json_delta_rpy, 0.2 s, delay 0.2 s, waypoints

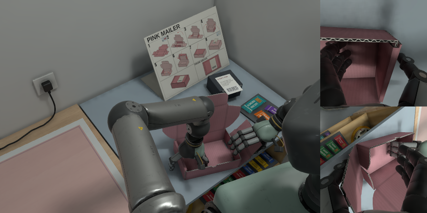R 440 -196 91, 6 63 -77, 6 77 64, 93, tips 0 -56 145, 23 55 147, 0 55 147, -23 55 147. L 487 5 26, 2 10 -100, 10 99 10, 92, tips 0 57 145, 23 -58 146, 0 -53 147, -23 -54 147. Base. Camera -78 323 1059, 63 -23 -74, -35 -94 0

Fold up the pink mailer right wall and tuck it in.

{"right": {"position": {"x": 4.5, "y": 4.4, "z": -3.1}, "rotation": {"roll": -0.2, "pitch": 0.0, "yaw": -0.1}, "grip": 0.72, "thumb": {"thumb_x": 0.0, "thumb_y": 2.0, "thumb_z": 0.7}, "index": {"index_x": 0.0, "index_y": 0.7, "index_z": -0.1}, "middle": {"middle_x": 0.0, "middle_y": -0.1, "middle_z": 0.1}, "ring": {"ring_x": 0.0, "ring_y": 0.3, "ring_z": 0.0}}, "left": {"position": {"x": -1.5, "y": 0.2, "z": -11.6}, "rotation": {"roll": 1.8, "pitch": -0.1, "yaw": 0.0}, "grip": 0.82, "thumb": {"thumb_x": 0.0, "thumb_y": 0.1, "thumb_z": -0.1}, "index": {"index_x": 0.0, "index_y": 6.5, "index_z": -0.1}, "middle": {"middle_x": 0.0, "middle_y": -10.1, "middle_z": -0.6}, "ring": {"ring_x": 0.0, "ring_y": -7.7, "ring_z": -1.1}}, "base": {"forward": -0.3, "left": -0.1, "turn_left": 0.0}}
